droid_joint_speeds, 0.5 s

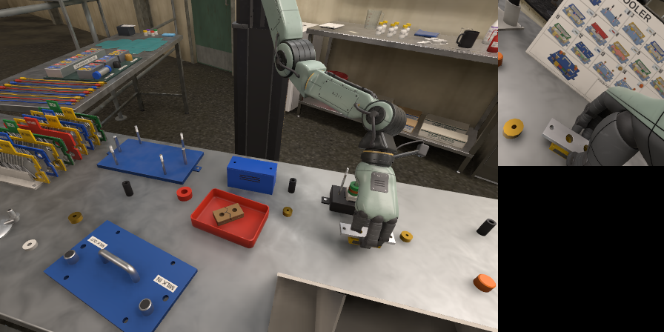R joints -40 32 58 -26 -63 47, 655 395 36, 0 0 -100, 100 -2 0, 28, tips 19 30 148, 31 76 151, 8 78 150, -13 49 75. Torso joints 715. Camera 1079 192 518, -77 -16 -62, -21 98 2

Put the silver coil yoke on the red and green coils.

[0.00, -0.01, 0.10, 0.02, -0.08, -0.04, 0.89, 0.000, 0.000, 0.000, 0.000, 0.000, 0.000, 0.000, -0.002, 0.000, 0.000, 0.002, -0.006, 0.000]
